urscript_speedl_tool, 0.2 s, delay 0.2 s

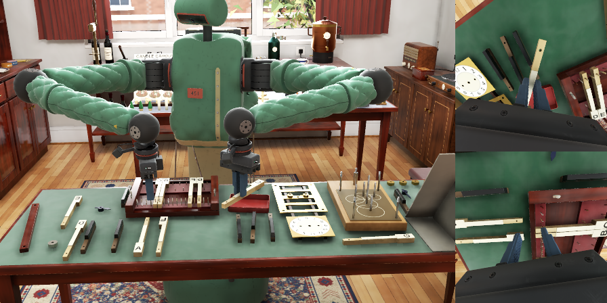R -244 601 1303, 0 100 5, -21 -5 98, 40. L 29 581 1260, 1 100 0, -79 1 62, 11. Base. Camera 1490, 0 34 94, 100 1 0

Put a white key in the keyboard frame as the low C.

speedl(in_tool([-0.018, -0.116, 0.008, 0.03, -0.01, 1.93]), a=5) # right
rq_move(162) # right
speedl(in_tool([-0.139, 0.216, -0.005, 0.02, -0.01, -1.21]), a=5) # left
rq_move(255) # left
set_base([0.000, 0.000, 0.00])
